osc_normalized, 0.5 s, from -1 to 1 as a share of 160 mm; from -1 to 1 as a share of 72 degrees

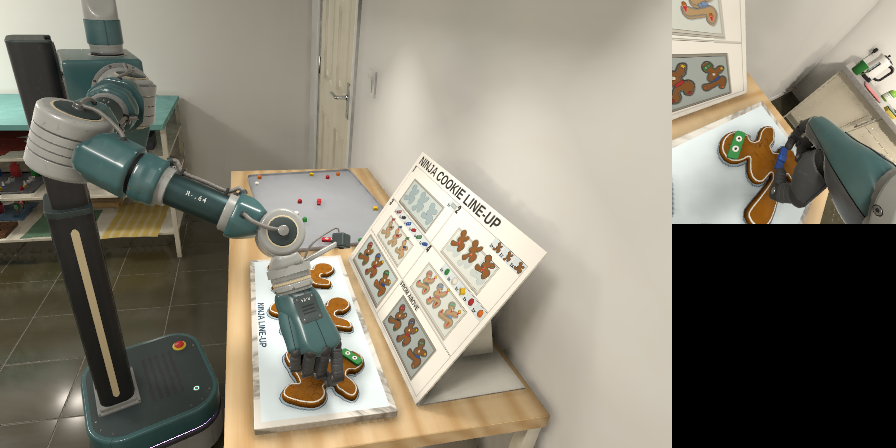R 186 -769 39, -1 1 -100, 0 -100 -1, 18, tips 17 24 107, 17 69 108, 6 45 64, -10 42 58, -22 42 52. Base. Camera -67 -1187 554, 48 74 -46, 85 -52 5

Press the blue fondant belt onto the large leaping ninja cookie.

[-0.006, 0.001, -0.075, 0.000, 0.000, 0.000, 0.94, 0.000, 0.000, 0.000, 0.000, 0.000, 0.000, 0.000, 0.000, 0.000, 0.000, 0.000, 0.000, 0.000, 0.000, 0.000, 0.000, 0.000, 0.000]
